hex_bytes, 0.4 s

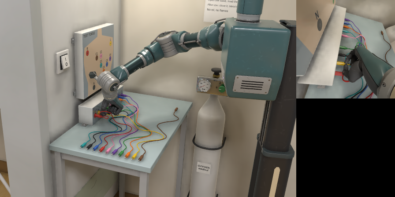R -167 627 1396, -37 93 4, 55 19 81, 0, tips 16 38 106, 19 52 107, 7 44 65, -10 42 57, -22 41 52. Base. Camera 656, 2 36 93, 100 -4 0

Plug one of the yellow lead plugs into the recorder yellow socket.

7F67FF7F1800800800E2C7F870D8557CC90A8517F87FD84D8027F78478057F08437FB8027FE
